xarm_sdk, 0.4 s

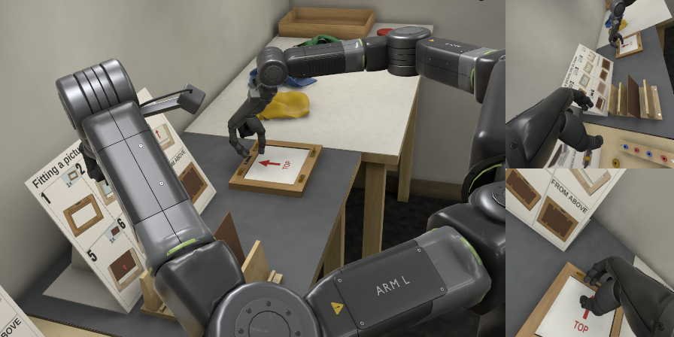R 597 -291 79, -24 -3 -97, 96 12 -24, 26, tips 15 25 124, 24 66 126, 6 67 125, -10 41 66, -22 39 60. L 495 281 323, 0 0 -100, -66 75 0, 59, tips 15 -10 125, 24 -84 126, 7 -84 126, -10 -41 66, -21 -39 59. Base. Camera 40 801 754, 39 -77 -51, -90 -42 -6
right.set_servo_cartesian([597.2, -290.7, 79.1, -166.3, -0.1, 96.8])
right.set_gripper_position(230)
right.move_thumb(14.8, 25.4, 124.2)
right.move_index(23.7, 65.6, 125.8)
right.move_middle(6.4, 67.1, 125.5)
right.move_ring(-9.9, 40.8, 65.5)
right.move_little(-21.6, 39.2, 59.9)
left.set_servo_cartesian([495.1, 280.7, 323.3, -180.0, -0.2, -139.0])
left.set_gripper_position(526)
left.move_thumb(14.8, -9.7, 124.8)
left.move_index(23.8, -84.0, 125.8)
left.move_middle(6.8, -84.2, 125.5)
left.move_ring(-9.9, -40.7, 66.0)
left.move_little(-21.1, -39.2, 59.3)
base.move(0.0, 0.0, 0.0)

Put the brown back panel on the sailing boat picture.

right.set_servo_cartesian([571.4, -193.4, 102.9, -166.3, 0.0, 96.8])
right.set_gripper_position(113)
right.move_thumb(15.9, 35.4, 122.2)
right.move_index(22.6, 60.2, 123.7)
right.move_middle(6.4, 60.0, 123.5)
right.move_ring(-9.9, 40.8, 63.5)
right.move_little(-20.5, 39.2, 57.9)
left.set_servo_cartesian([495.3, 281.2, 323.1, -180.0, -0.3, -139.1])
left.set_gripper_position(529)
left.move_thumb(15.4, -10.1, 124.7)
left.move_index(23.8, -83.5, 125.8)
left.move_middle(6.7, -83.7, 125.6)
left.move_ring(-10.0, -40.7, 66.1)
left.move_little(-21.6, -39.2, 58.6)
base.move(0.1, -0.1, 0.0)
